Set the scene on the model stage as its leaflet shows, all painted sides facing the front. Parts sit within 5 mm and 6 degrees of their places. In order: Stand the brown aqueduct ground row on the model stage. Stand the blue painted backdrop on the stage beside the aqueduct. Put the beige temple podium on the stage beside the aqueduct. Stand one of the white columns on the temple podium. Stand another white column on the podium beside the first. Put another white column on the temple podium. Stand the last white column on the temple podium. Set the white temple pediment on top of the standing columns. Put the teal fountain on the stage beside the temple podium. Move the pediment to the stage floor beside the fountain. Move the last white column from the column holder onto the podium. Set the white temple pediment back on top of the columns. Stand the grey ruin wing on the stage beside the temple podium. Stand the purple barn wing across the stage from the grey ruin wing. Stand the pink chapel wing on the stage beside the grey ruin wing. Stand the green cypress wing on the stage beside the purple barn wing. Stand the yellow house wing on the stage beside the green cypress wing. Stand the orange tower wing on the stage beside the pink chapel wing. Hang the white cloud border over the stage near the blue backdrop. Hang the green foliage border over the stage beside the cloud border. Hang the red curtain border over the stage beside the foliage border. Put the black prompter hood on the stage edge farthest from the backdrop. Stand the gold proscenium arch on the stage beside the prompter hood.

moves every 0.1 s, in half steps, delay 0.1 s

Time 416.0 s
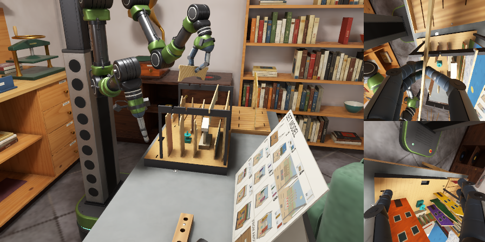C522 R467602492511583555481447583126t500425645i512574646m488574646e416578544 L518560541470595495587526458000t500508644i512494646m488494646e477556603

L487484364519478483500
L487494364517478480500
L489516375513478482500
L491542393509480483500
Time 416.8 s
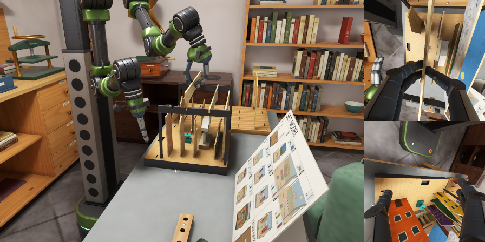C522 R467602492511583555481447583126t500425645i512574646m488574646e416578544 L516570506485599505597516479000t500508644i512493646m488494646e472540582

L499538504
hold
hold
hold
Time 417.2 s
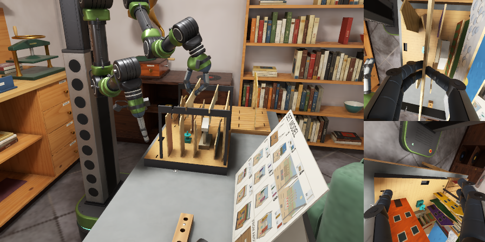C522 R467602492511583555481447583126t500425645i512574646m488574646e416578544 L516575506485599504597515480000t500508644i512494646m488494646e471542583

hold
hold
hold
hold
L499496504
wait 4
L497502504498500500500
L497504504
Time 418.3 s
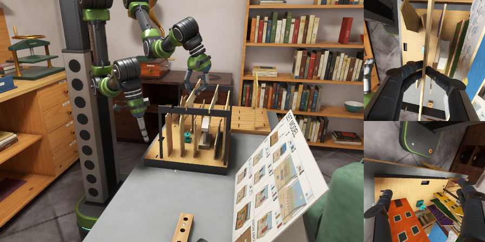C522 R467602492511583555481447583126t500425645i512574646m488574646e416578544 L516575506485599503597515480000t500508644i512494646m488494646e471542583

L497506504
L497504504498502500500
L497506504
L499506504
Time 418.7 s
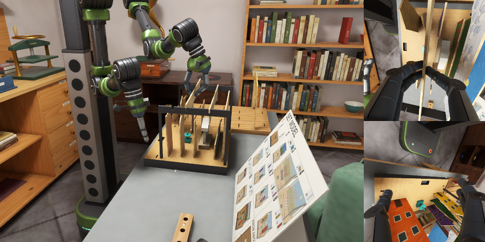C522 R467602492511583555481447583126t500425645i512574646m488574646e416578544 L516576506485599503597515479000t500508644i512494646m488494646e471543584

L499506504
L499506504
L497506504
L497506504
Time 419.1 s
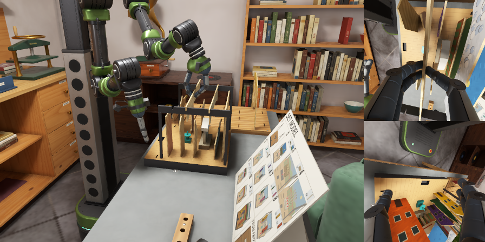C522 R467602492511583555481447583126t500425645i512574646m488574646e416578544 L516578506485599503597515479000t500508644i512494646m488494646e471543584

L497508504
L499510504
L499512504
L499512504
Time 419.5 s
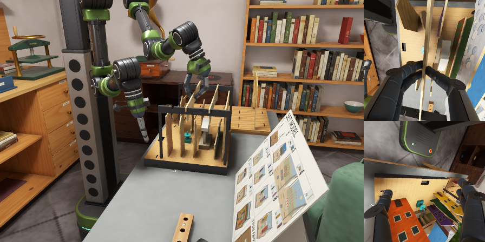C522 R467602492511583555481447583126t500425645i512574646m488574646e416578544 L516579506486599503597515479000t500508644i512494646m488494646e471544584

L497512504
L497498504
hold
hold
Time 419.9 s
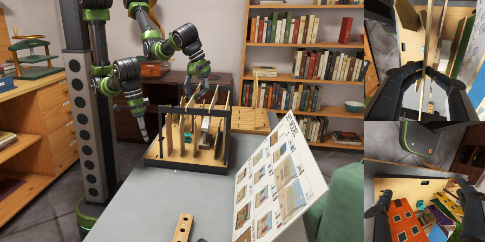C522 R467602492511583555481447583126t500425645i512574646m488574646e416578544 L516580506485599502597515479000t500508644i512494646m488494646e471544584

hold
Li500521488m500524486
hold
Lt500480490i500518491m500521489
Lt500491496i500508497m500509496
Lt500501500i500499500m500499500
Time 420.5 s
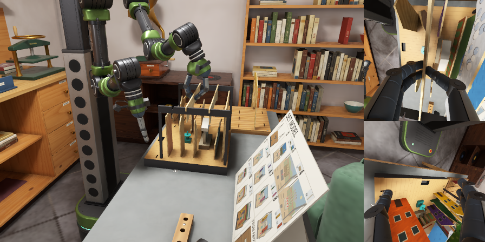C522 R467602492511583555481447583126t500425645i512574646m488574646e416578544 L516580506485599502597515479000t500509644i512494646m488494646e471544585

Lt500502500i500498500m500498500
L499496504t500502500i500497500m500497500
Lt500503500i500496500m500496500
Lt500510500i500490500m500489500
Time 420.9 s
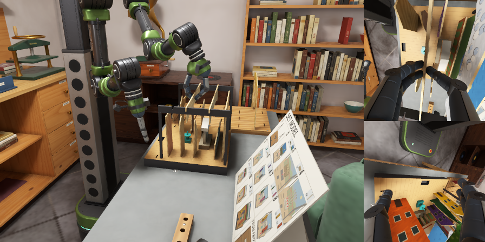C522 R467602492511583555481447583126t500425645i512574646m488574646e416578544 L516580507485599502597515479003t500512645i512491646m488491647e471544585

Lt500510500
L498498502t500506501i500492501m500492500
hold
Li500498500
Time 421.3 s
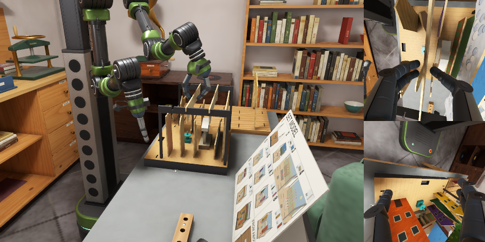C522 R467602492511583555481447583126t500425645i512574646m488574646e416578544 L516580507485599502597515479022t500521645i512482646m488481647e471544585

Li500499500
L497496504
L497486504
L497470504
L499448506
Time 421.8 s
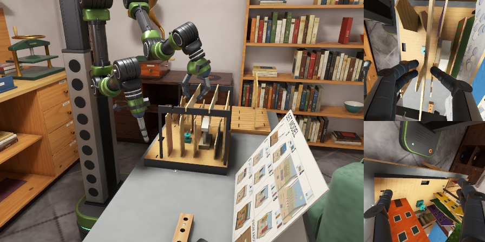C522 R467602492511583555481447583126t500425645i512574646m488574646e416578544 L516579507485599502597515479023t500521646i512480647m488480647e471544584

L500432510500500502500
L505434535499502506500
L510446566496506512500
L514470601494508515500
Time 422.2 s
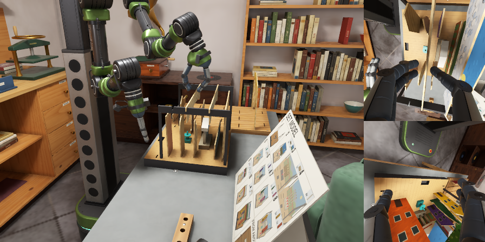C522 R467602491511583555481447583126t500425645i512574646m488574646e416578544 L516568509484599502596516478023t500521646i512480647m488480647e473543585

L519488622493510517500
L519500635493510519500
L519506639493512519500
L517514638493510519500
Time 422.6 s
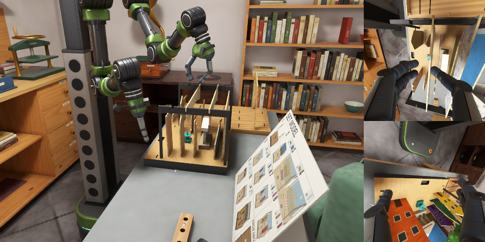C522 R467602492511583555481447583126t500425645i512574646m488574646e416578544 L519566530474597499593524472023t500521646i512480647m488480647e476554598

L515518638493510517500
L513524638494510515500
L507528637494510515500
L503536636494510513500
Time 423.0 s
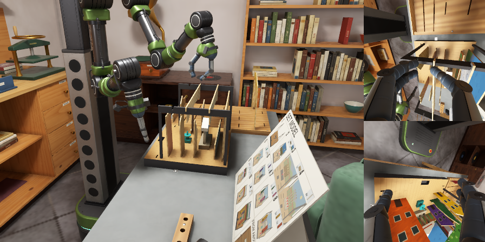C522 R467602492511583555481447583126t500425645i512574646m488574646e416578544 L522569553465594496588532465023t500521646i512480647m488480647e477563614

L497542633492508511500
L492550630493508505500
L484556625494506501500
L473564619497504495500
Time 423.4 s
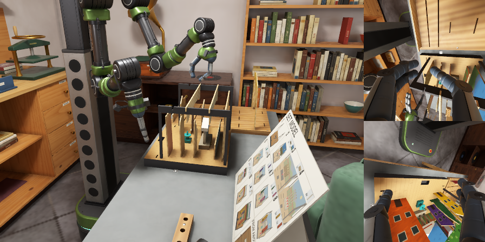C522 R467602492511583555481447583126t500425645i512574646m488574646e416578544 L522577575460591493585535459023t500521646i512480647m488480647e470571629

L462572609499500492500
L448580597504494485500
L438586585511488481500
L430590574516484476500
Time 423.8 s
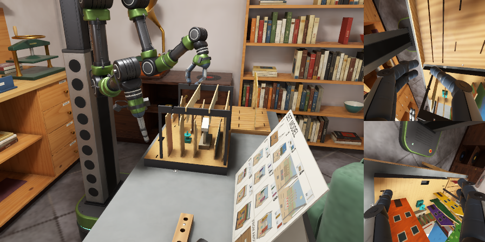C522 R467602492511583555481447583126t500425645i512574646m488574646e416578544 L515590594465593493587529460023t500521646i512480647m488480647e452577643

L425594563518480475500
L429600552518478475500
L439606541516478476500
L457600526511484481500
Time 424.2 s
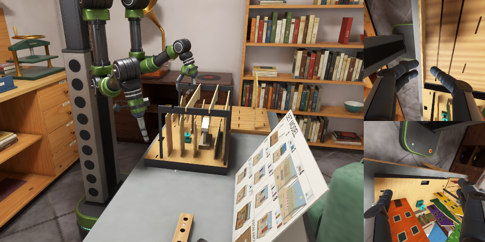C522 R467602492511583555481447583126t500425645i512574646m488574646e416578544 L503606604479598499594520474023t500521646i512480647m488480647e430578657

L477590515508490487500
L491570505
L498554502
L498532502
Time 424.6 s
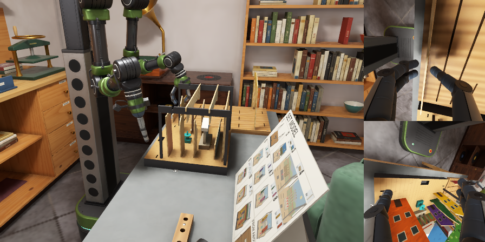C522 R467602492511583555481447583126t500425645i512574646m488574646e416578544 L500621607486599503597514480023t500520646i512480647m488480647e424576663

hold
hold
hold
hold
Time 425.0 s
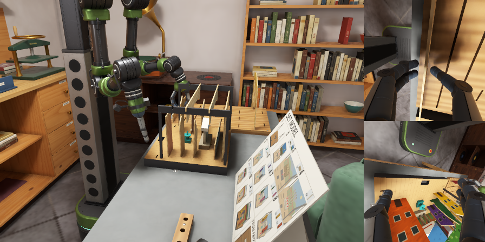C522 R467602492511583555481447583126t500425645i512574646m488574646e416578544 L500624607486599503597514480023t500520646i512480647m488480647e424576663

hold
hold
L498500498
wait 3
Lt500497500i500503500m500503500
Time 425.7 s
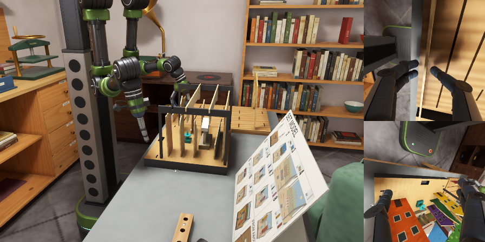C522 R467602492511583555481447583126t500425645i512574646m488574646e416578544 L500624607486599503597514480023t500520646i512480647m488480647e424576663

Lt500495500i500505500m500505500
Lt500495500i500505500m500505500
Lt500495500i500505500m500505500
Lt500495500i500505500m500505500
Lt500495500i500505500m500505500
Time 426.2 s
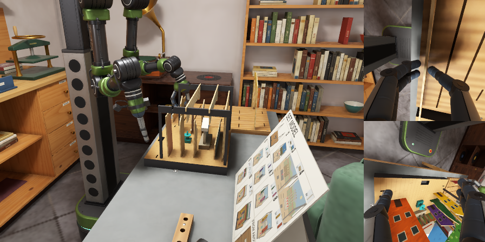C522 R467602492511583555481447583126t500425645i512574646m488574646e416578544 L500624607486599503597514480011t500514646i512486647m488486647e424576663

Lt500495500i500505500m500505500
Lt500495500i500505500m500506500
Lt500499500i500505500m500506500
Lt500497499i500502499m500502499
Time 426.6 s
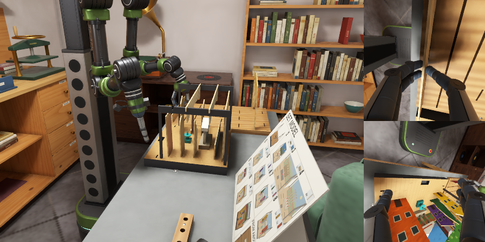C522 R467602492511583555481447583126t500425645i512574646m488574646e416578544 L500624606486599503597514480002t500510646i512491647m488491647e424576663

Lt500486493i500510495m500510495
Lt500475486i500517491m500517491
Lt500472482i500521488m500521488
L500486500i500521489m500521488
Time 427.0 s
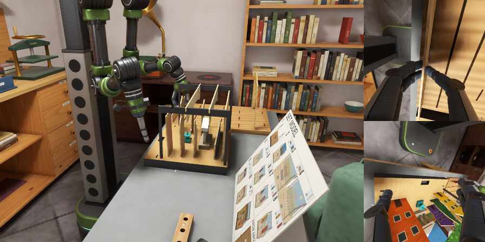C522 R467602492511583555481447583126t500425645i512574646m488574646e416578544 L500624607486599503597514480000t500508645i512493646m488493646e424576663

L498470502t500474484m500522488
L498450500i500521489
L500434500498502502500
L509412493495508505500
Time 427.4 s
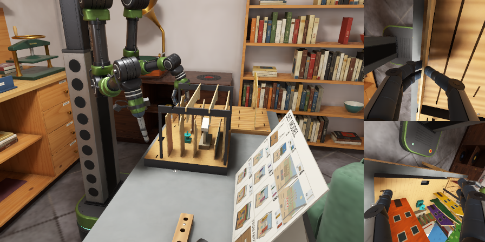C522 R467602492511583555481447583126t500425645i512574646m488574646e416578544 L500619606486599503597514480000t500507644i512493646m488493646e425576662

L519394485490514511500
L533382471483520516500
L543378460478526521500
L551378449476528523500
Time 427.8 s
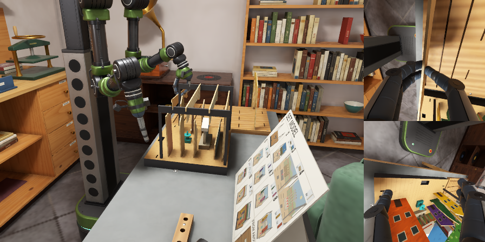C522 R467602492511583555481447583126t500425645i512574646m488574646e416578544 L503601603480598498594518471000t500507644i512493646m488493646e435578653

L551382443474530522500
L549388433477528519500
L545396422479524515500
L539408405486516512500
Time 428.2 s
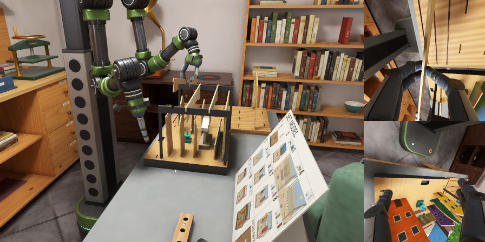C522 R467602492511583555481447583126t500425645i512574646m488574646e416578544 L512581592467594488585524453000t500507644i512493646m488493646e458576640

L531420392491510509500
L523432380497504504500
L516442373502498498500
L507450367509494495500
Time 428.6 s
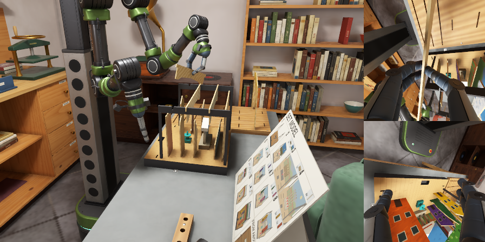C522 R467602492511583555481447583126t500425645i512574646m488574646e416578544 L517568573462592487581526447000t500507644i512493646m488493646e473569626

L499456366511490494500
L489460365515486492500
L481464365518484491500
L471468366518482487500
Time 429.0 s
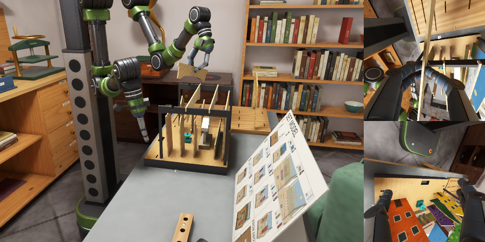C522 R467602492511583555481447583126t500425645i512574646m488574646e416578544 L518561550466594492584527454000t500507644i512493646m488493646e477559608

L462474366519480485500
L454484367519478483500t500475485i500522488
L450494369517476480500
L450518383515478480500
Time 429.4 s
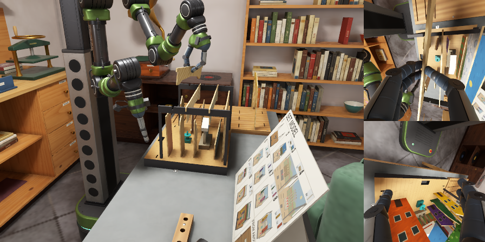C522 R467602492511583555481447583126t500425645i512574646m488574646e416578544 L512557527474597500591525467000t500507644i512493646m488493646e473548590

L453544399511480481500
L466568432506486485500
L480580462502490490500
L494572489
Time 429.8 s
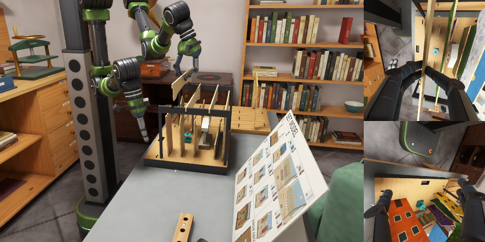C522 R467602491511583555481447583126t500425645i512574646m488574646e416578544 L505565510484599505596517479000t500507644i512493646m488493646e467544583

L498558500496498497500
L500532502
L497516504
hold
